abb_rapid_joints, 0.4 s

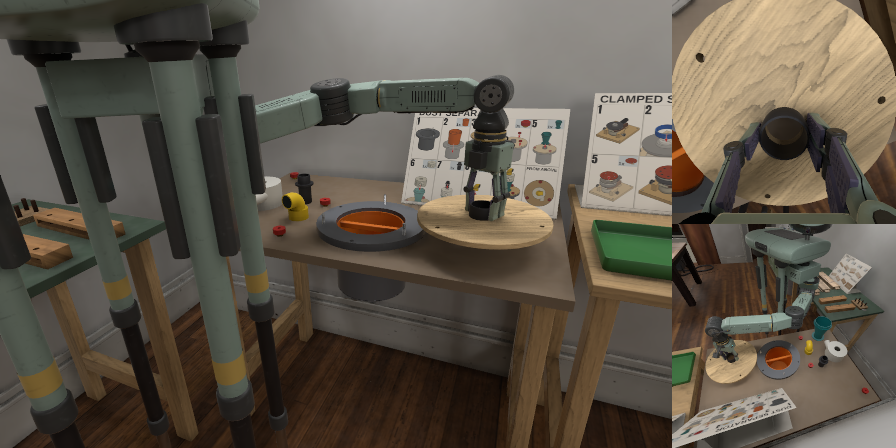R joints 55 100 92 66 81 91 -67, 239 -639 98, 0 -1 -100, -81 -58 0, 57. Torso joints 610. Base. Camera -599 -297 437, 92 -1 -40, -3 -100 -5
MoveAbsJ [55.4,99.7,92.3,66.4,80.5,91.4,-67.2], vmax, fine, tool0;
g_MoveTo 56.5;
Set_torso [609.7];
Set_base [0.0,0.0,0.0];

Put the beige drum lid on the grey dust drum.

MoveAbsJ [38.2,100.9,87.0,88.4,79.1,93.0,-66.0], vmax, fine, tool0;
g_MoveTo 47.1;
Set_base [0.1,0.0,0.0];
